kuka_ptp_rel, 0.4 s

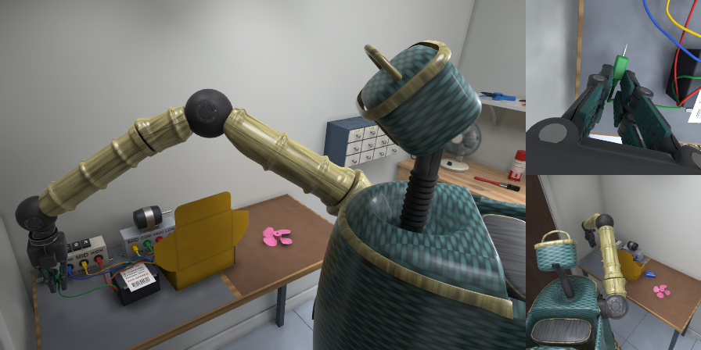R joints 123 -7 27 70 -30 -55 83, 897 65 142, 8 -8 -99, -71 -71 -1, 13. Torso joints 660. Base. Camera 142 582 820, 29 -86 -42, -94 -33 3

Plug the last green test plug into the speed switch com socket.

PTP_REL {A1 -3.65, A2 0.56, A3 -0.98, A4 -3.78, A5 -1.16, A6 0.61, A7 -3.97}
GRIP(0.5)
